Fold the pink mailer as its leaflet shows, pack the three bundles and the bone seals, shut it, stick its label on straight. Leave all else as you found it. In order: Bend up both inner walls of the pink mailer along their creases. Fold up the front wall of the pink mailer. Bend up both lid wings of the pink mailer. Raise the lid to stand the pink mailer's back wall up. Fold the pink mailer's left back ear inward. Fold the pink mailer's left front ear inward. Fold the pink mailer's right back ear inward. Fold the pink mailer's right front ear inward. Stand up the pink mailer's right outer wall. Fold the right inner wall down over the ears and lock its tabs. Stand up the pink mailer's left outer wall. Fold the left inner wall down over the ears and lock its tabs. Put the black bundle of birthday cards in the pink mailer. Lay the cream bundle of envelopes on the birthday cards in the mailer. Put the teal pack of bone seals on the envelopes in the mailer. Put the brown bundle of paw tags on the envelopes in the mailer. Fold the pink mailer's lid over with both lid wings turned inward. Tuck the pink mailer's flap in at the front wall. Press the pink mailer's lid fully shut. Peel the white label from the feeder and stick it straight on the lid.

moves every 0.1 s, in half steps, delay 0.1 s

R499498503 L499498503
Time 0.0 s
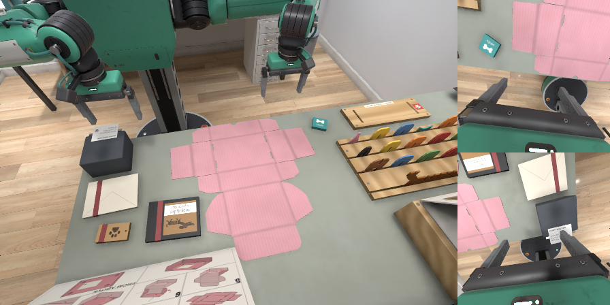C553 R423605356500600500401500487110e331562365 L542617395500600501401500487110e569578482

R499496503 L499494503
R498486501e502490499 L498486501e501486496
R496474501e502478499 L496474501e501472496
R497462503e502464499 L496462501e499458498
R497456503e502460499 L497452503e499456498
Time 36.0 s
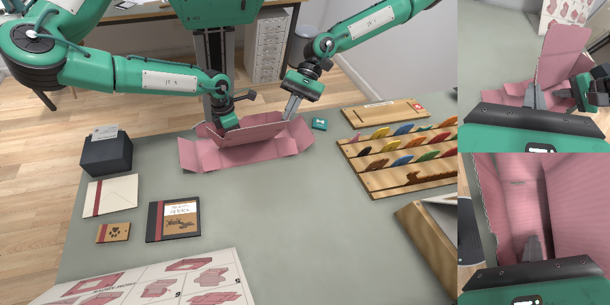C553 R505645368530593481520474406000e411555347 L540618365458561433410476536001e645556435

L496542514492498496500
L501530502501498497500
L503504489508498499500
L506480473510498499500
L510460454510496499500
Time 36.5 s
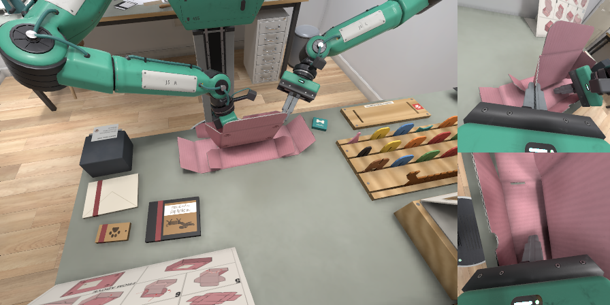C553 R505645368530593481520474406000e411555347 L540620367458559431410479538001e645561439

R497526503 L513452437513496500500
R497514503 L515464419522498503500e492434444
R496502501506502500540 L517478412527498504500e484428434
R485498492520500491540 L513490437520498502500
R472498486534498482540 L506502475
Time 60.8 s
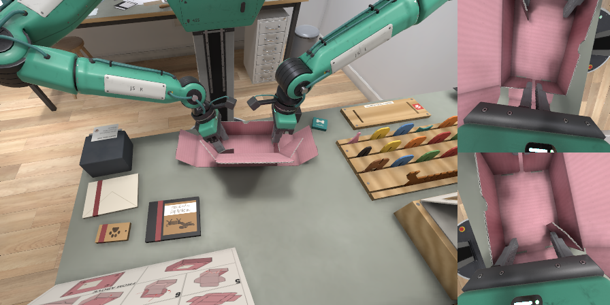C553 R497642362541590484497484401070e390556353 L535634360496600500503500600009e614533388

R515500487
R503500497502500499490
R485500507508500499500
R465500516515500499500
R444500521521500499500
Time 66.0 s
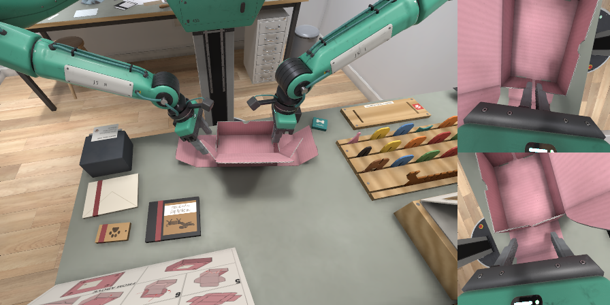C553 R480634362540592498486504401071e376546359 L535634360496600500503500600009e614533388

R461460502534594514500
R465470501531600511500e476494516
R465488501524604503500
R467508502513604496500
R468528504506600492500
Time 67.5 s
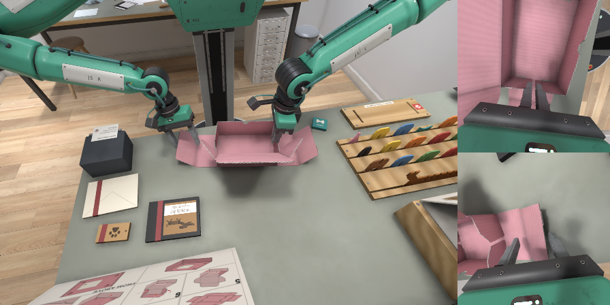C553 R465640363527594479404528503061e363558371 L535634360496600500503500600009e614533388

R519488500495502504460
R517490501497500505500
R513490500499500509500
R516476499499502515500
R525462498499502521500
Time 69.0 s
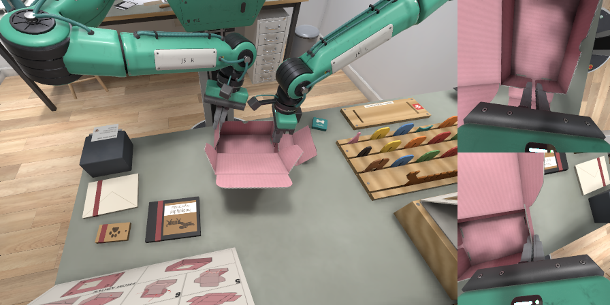C553 R489621362473593476404473502001e420549345 L536634360496600500503500600009e614533388

R465508497499500473500
R434516499499500452500
R423524502498500437500
R430522504498500437500
R444484504500500454500e341494580
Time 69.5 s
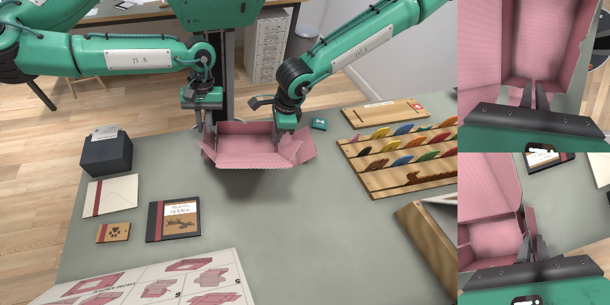C553 R480623362499597475400500502013e394552351 L536634360496600500503500600009e614533388

R458446501506500473500e392464561
R458456499532492483500
R446492497556488486487e409484570
R449516492526496483500e425516573
R462530494474508485500e445530562
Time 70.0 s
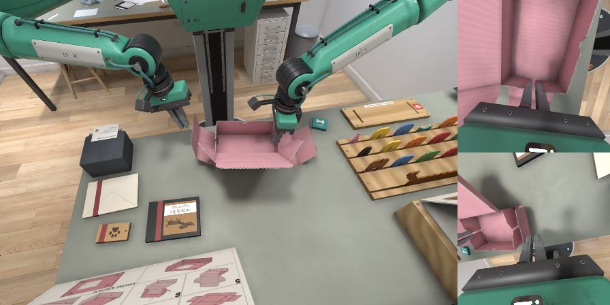C553 R464618362527596498404527503000e361548370 L536634360496600500503500600009e614533388

R484556497451516485500
R507582496455516479500 L500524506503500501500
R527602493468512475500
R542608493480508471500
R539578498491504478500
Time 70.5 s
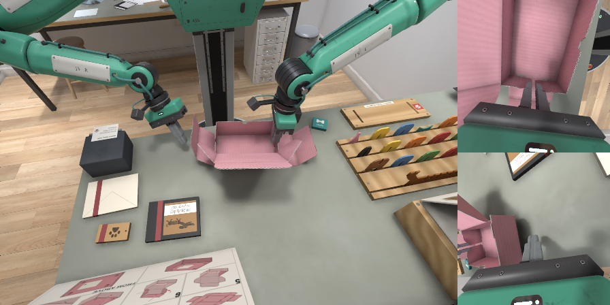C553 R463633360540585466410543503000e353562383 L535634360496600500503500600009e614533388

R519534500
Re505502496
hold
hold
R523492492490504482500
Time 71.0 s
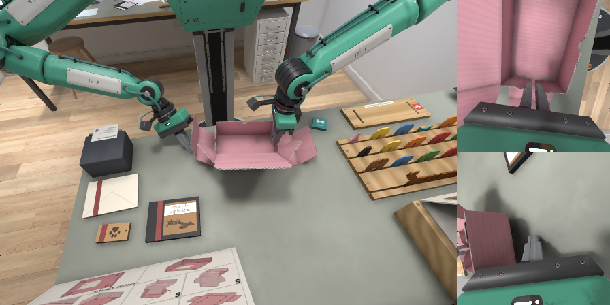C553 R468643360547580462414552503000e355570384 L535634360496600501503500600009e614533387

R539480483481508466522
R539466485481512460500
R536454488484512463500
R544444487488510470500e508528510
R558442485492506477532e524522484
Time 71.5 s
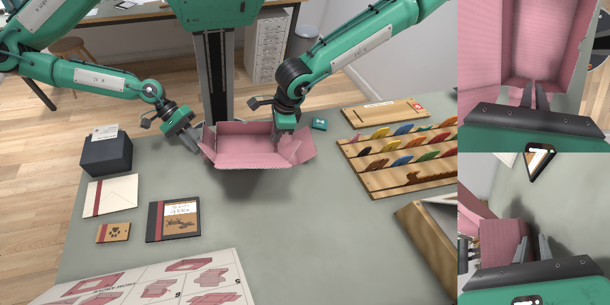C553 R476635356562559448432573501022e354577391 L535634360496600501503500600009e614533387

R567456486495504485500
R568480495496504493509
R555502501497502522500
R545516502499502553493e597514411
R530522501498502578500e624496390
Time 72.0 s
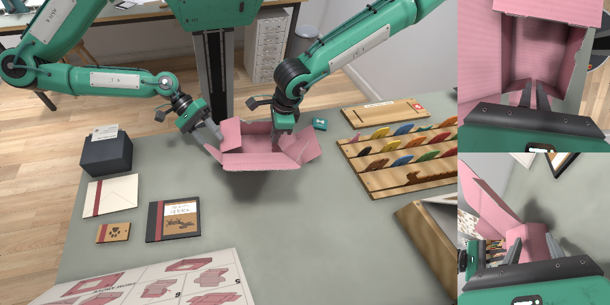C553 R488629354562554443435576500051e364585385 L534634360496600500503500600011e613533387

R511526503500500589490e634492397
R497524503502498577500e614492424 L508522506
R489524504502500556488e582496454
R486520502501500535500
R485518501500500525492
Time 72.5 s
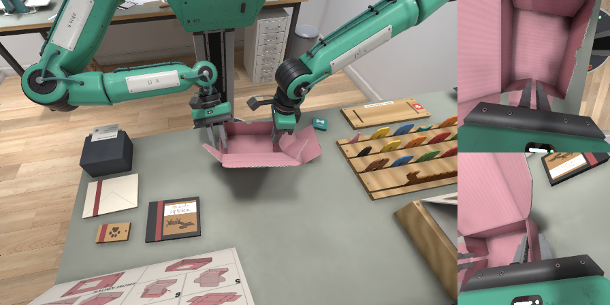C553 R491635354517580443402521500022e391584363 L535634360495600500503500600011e614534387

R484520501501502534500
R479526501500502546492
R481524500502502537500
R484518497
R482522497e498498501
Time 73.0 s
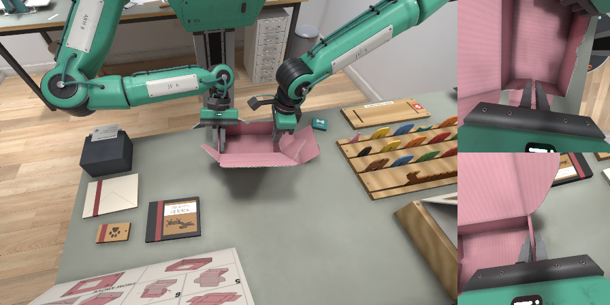C553 R490638354496582443400495500009e404585359 L535634360495600500503500600009e614534388

R480528498
R480536498
R485540499
R489536497
R489536497499500504504
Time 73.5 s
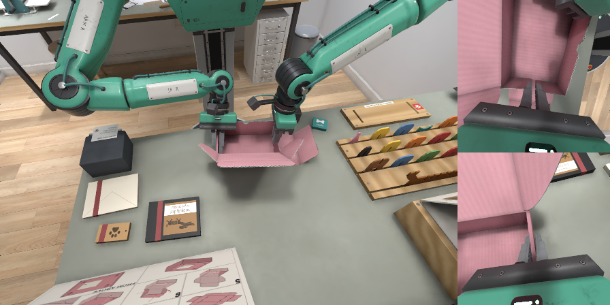C553 R489642354496582443400496500010e403586360 L535634360495600500503500600009e614533387

R489534497499500504500
hold
R488526496
R485526494
hold
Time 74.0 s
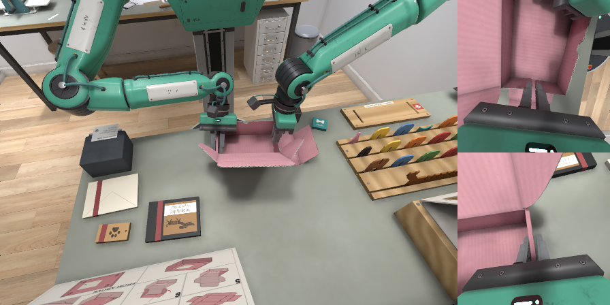C553 R488644355495584446400494500014e403586360 L535634360495600500503500600009e614533387

R485524494 L501522504502498499517
L501506504
R487524494 L508488504503492501540
L529474505510458511540
L556462503516416522538e579496575
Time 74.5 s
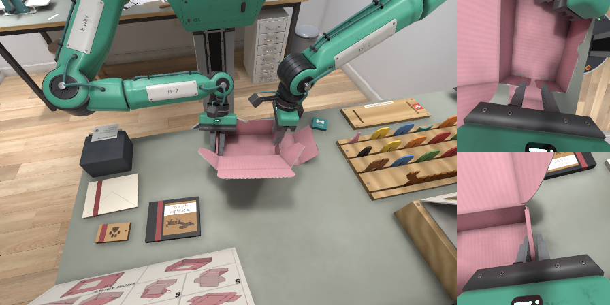C553 R488644355495584447400494500014e403586360 L536630360494600501498499600048e615532388

L578466500518394528500e600504604
L586482499516392529500e591512611
L574504501512390523500e573520600
Re503504501 L554514499508390518500e552518580
L536526501504394513500e536522560
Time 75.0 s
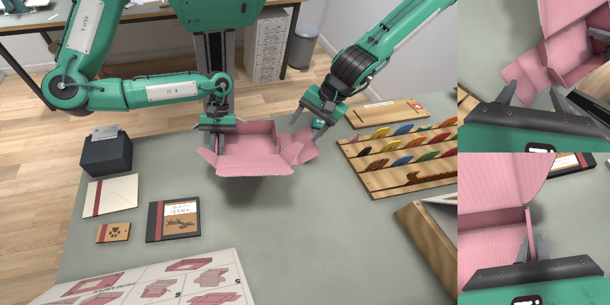C553 R488644355495584446400494500014e402586360 L556626360471596496421478557072e636534412

Re503502503 L529536499504402511500e523526543
L517558501503432508500e508534516
L508570497501466504500e497540497
L499550498e495526491
L498520501500498500500e496512495
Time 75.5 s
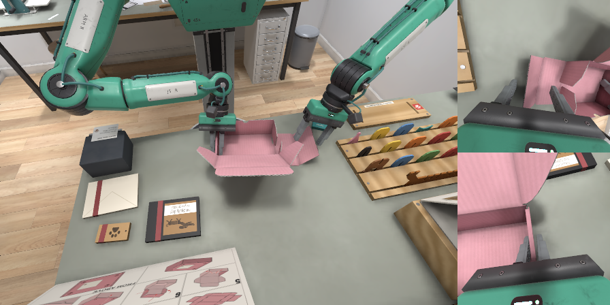C553 R488644355495584446400495500014e402585360 L561640360471594481404471501072e641541421

Le499498498
hold
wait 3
L496500499
hold
L496500499
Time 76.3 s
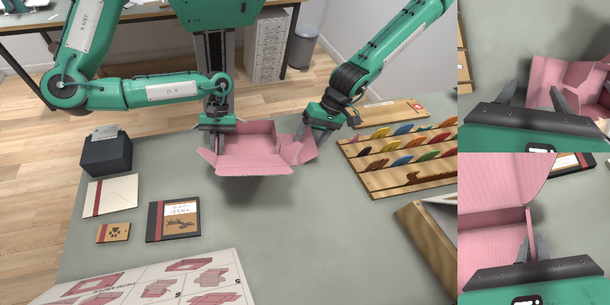C553 R488644355495584446400494500014e402585360 L561640360471594480404471501072e640542420

hold
hold
hold
R496520495491500503495 L489492499496498499460
R500516494 L481486500493498498460
R500516494 L480486502493498498460
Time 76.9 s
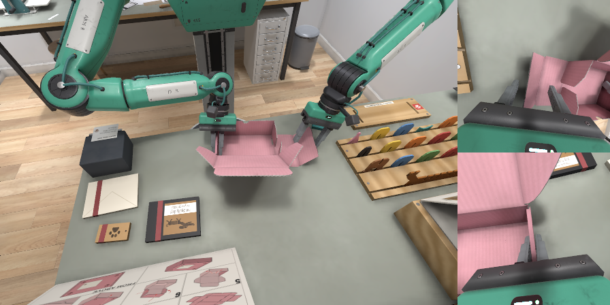C553 R488644355495584446400494500010e403585360 L560640360472593478404471501053e640543420

R498516494492500501500 L484488501497498497460
L487490500499498496474
L485488499497500492500
L481478500498500486500
L477462501499500477500
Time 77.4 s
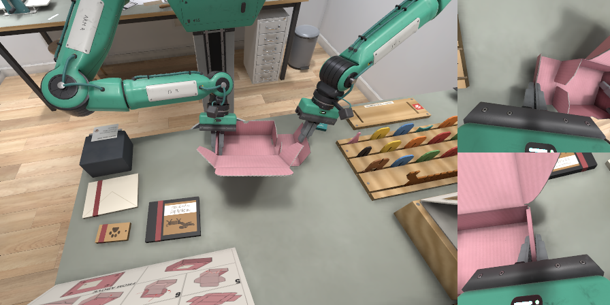C553 R488644355495584446400494500010e403585360 L557637360476594476403475501001e639542418

L468454500498500473500
L460452501499500471500
R498516494492500503497 L449456500498500469500e436466414
R498516494492500503508 L443462500499500471500
L439470501499500473500
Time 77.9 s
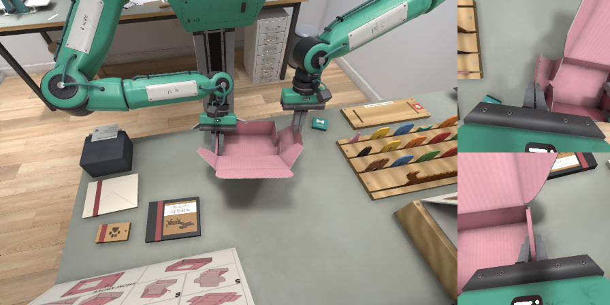C553 R488644355495584446400495500009e403585360 L550626361502597475400502500001e629536402

L439480501498500475500
L441488500499502477500
L448496500500502481500
hold
L498504501499500504513
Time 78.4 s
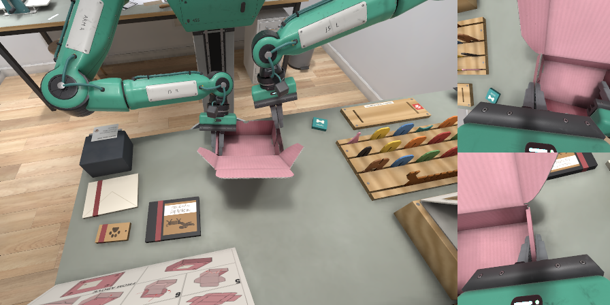C553 R488644355495584446400494500009e403585360 L536620361526593475404527501001e606531382

L536510501499500528500
L565518500499500549500e638520612
L578524500500500563500e655528651
L570518500500500563500e634528656
Re506504504 L554478499499500547500e591504628
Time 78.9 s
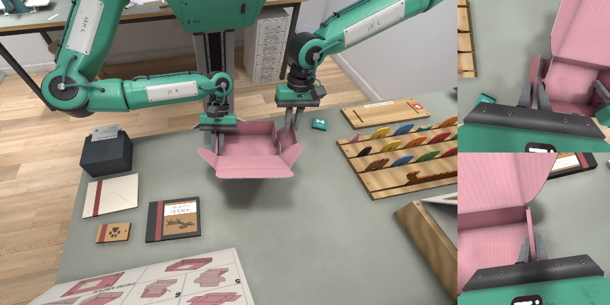C553 R488644355496584446400494500009e403586360 L547624361494597476400494500014e627535400

Re509508503 L542444499503502528500e555484591
L540456495526506515500e524498547
L551490494552512510500e506530511
L547514495536510513486
L536526494488496515500
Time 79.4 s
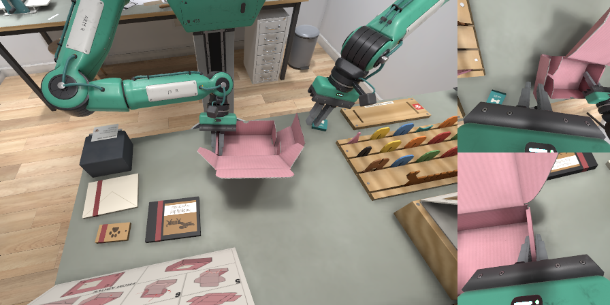C553 R488644355495584446400494500009e403586360 L560617360473596498404473500014e641537421

L520548496455484517500
L501576496452482522500
L479596492465486528500
L458606493478492530500e491562497
L458582495489496523500
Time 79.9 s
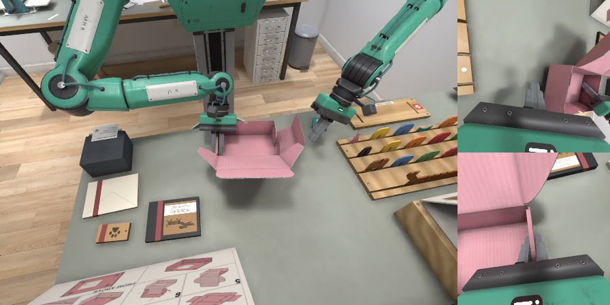C553 R488644355496584446400494499009e403586360 L561635358457584467411454500000e646548435

L474542498496498512500
hold
hold
hold
L475492495490492516500
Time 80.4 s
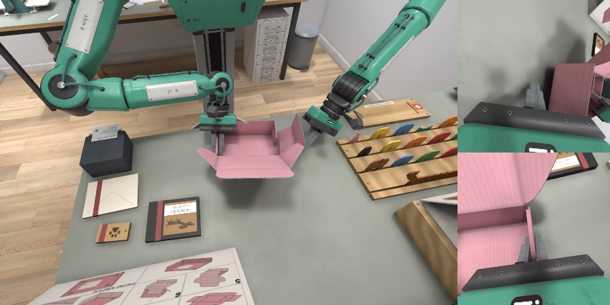C553 R488644355496584446400494499009e403585360 L557643357451579464415447501000e644555432

L453484492482486533522
L452470495480484540500
L461456492483486537500
L456444487489490529500
L444442485495494523532
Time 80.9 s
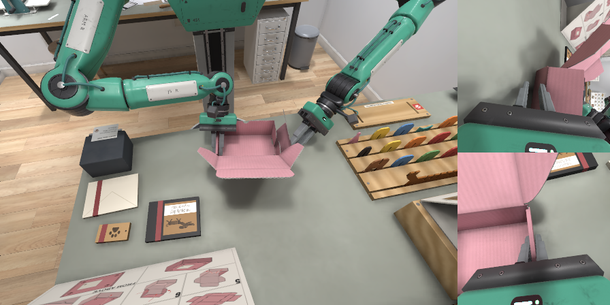C553 R488644355496584446400494499009e403585360 L548636355437558448432427500022e644562439

L434458490497496516500
L434482499496498508509
L448504502497498478500
L466514501497498446492e464558468
L483522499496496425500e456544437
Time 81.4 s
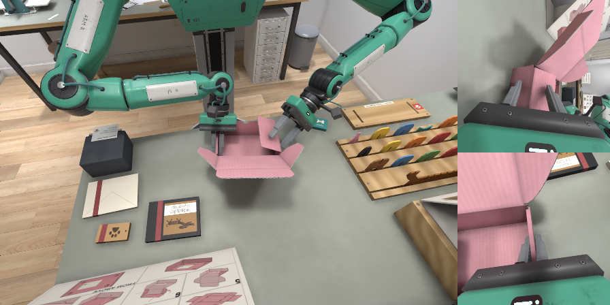C553 R488644355496584446400494500009e403585360 L534630354440558445430429501045e639576439

L487526500498498418489e445534411
L496526499500500429500e447524414
L500526500501502447487
L509532501502500468500
L515542501505500475490
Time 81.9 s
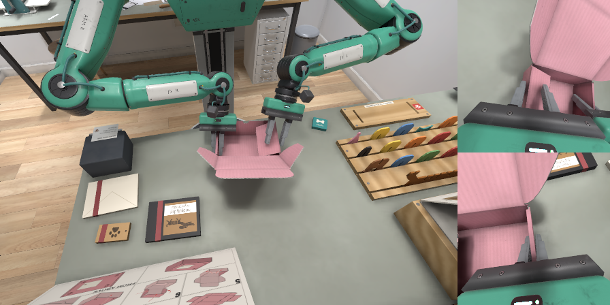C553 R488644355495584446400494500009e403585360 L533632353482579442402478501033e629583422

L519552500507500464490
L523560501508498449476
L525566500509498457500
L527572499510498472500
R503502497500500500500 L503502497501500502510
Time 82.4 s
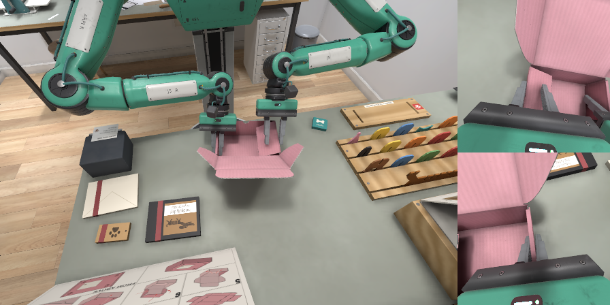C553 R488644355495584446400495500009e403585360 L532632353498580439400498502031e622585415

hold
L503504495501500497495
hold
hold
R496510499491500505500 L493494504506502494514
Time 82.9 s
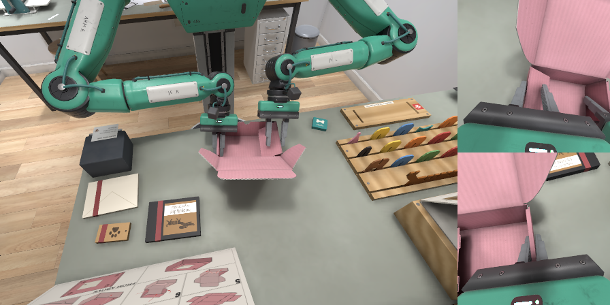C553 R489643354496585447400495500009e403586360 L533632352497579439400497501032e623586415

R496516495487502506500 L490492501510502491529
R496518495 L487496500508500493500
L485506501503500497515
L484512501
R497518497489502506500 L484516501
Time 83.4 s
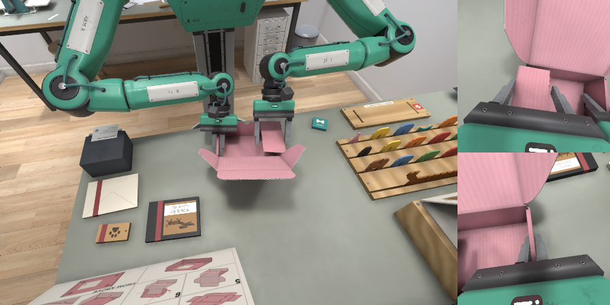C553 R489643354495584445400494500009e404586360 L530632353500582443400502502076e619586411

L488524502e487508494
L492532501
L496536499
L496534501
L496528501
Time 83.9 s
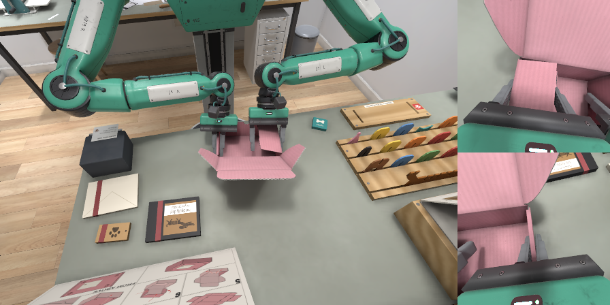C553 R489643354495583445400494499010e404586360 L528639353500582443400502502076e616589410

L496526501500500500514
L496520501
L496512501
L494510500
L487512500
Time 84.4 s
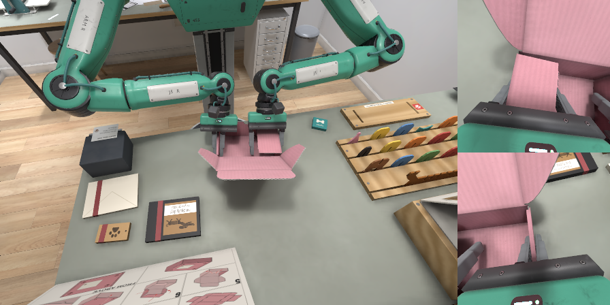C553 R489643354495583445400494499010e404586360 L528643353501582443400503502077e615591412

L485512501501500502500
L485514499
L487512498
L487512498
hold
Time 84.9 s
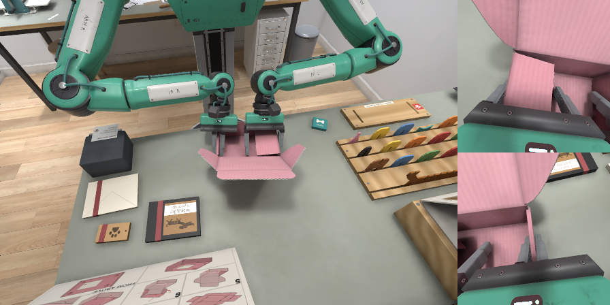C553 R489643354495583445400494499010e404586360 L526644353501583444400503502091e614592410

hold
hold
hold
hold
R497518497
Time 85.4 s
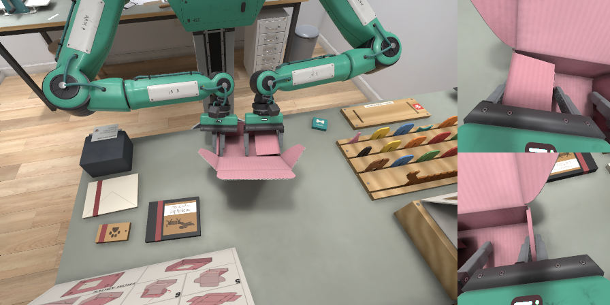C553 R489643354495583445400494499010e404586360 L526644353502583444400504502091e613593410

hold
L489508499497500505503
L494492500e504494501
L501472502e513486502
L504450501497498516500e527478512
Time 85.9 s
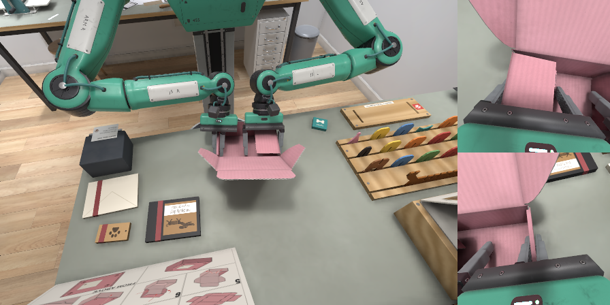C553 R489643354495583445400494500010e404586360 L525643353501583444400503502095e613592410

L506438500497498528500e544474525
L508446497497500537500
L508464499501500540500
L508474499502502539500
L508478499502502537500
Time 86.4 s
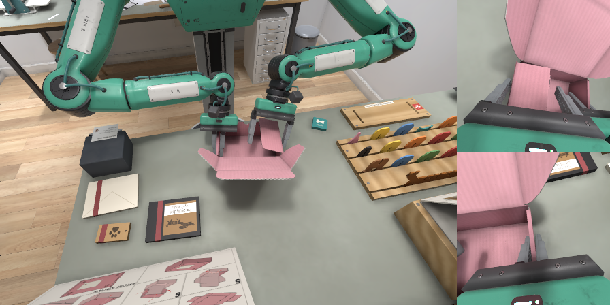C553 R489643354495583445400494500010e404586360 L527631353479580444403476501095e623586417

L506486500500500525500
L503494501
L498498501501500502500
hold
L500500500
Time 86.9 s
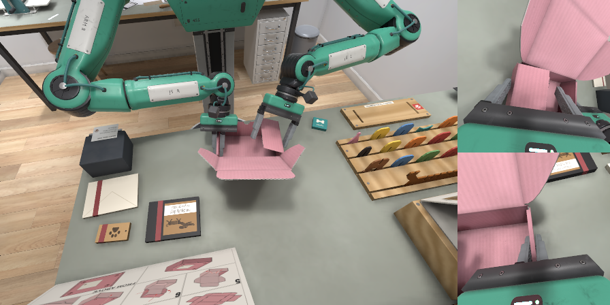C553 R489643354495583445400493500010e404586360 L528629353467577445408462501095e629584424

hold
hold
hold
L503502501
hold
hold
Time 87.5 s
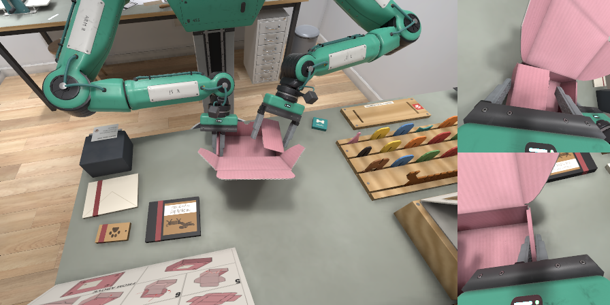C553 R489643354495583445400493500010e404586360 L528629353467577445408462501095e629584424

L498500501
hold
L499496498501500515505
L503488495501500540500e530486545
L511484494500500559500e540478565
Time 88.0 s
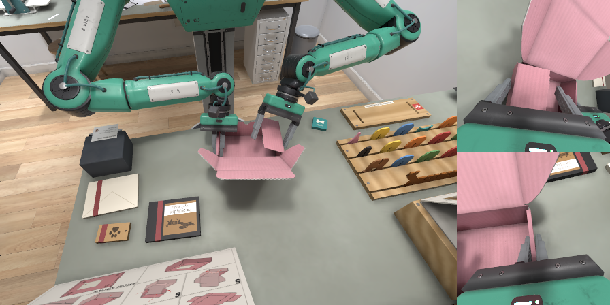C553 R489643354495583445400493500010e404586360 L528629353465576445409459501098e630584425

L518488498500500559500e538476563
L521498499499500547482e528480548
L518508498499500528500
L515516499499500504472
L506520500498498475500
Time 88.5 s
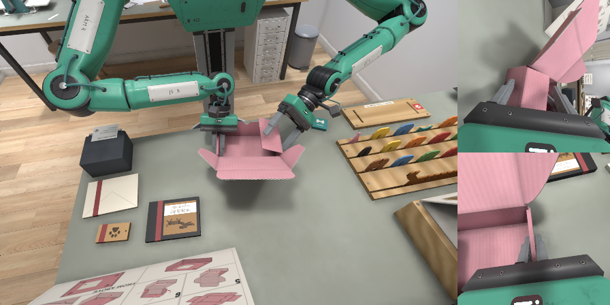C553 R489643354495583445400493500010e404586360 L533628352437555445433425501082e638579439

L501526502498498448483
L496528501498498425500
L496524501499498420490
L500516500498498435500
L500510500499500458492e466508448
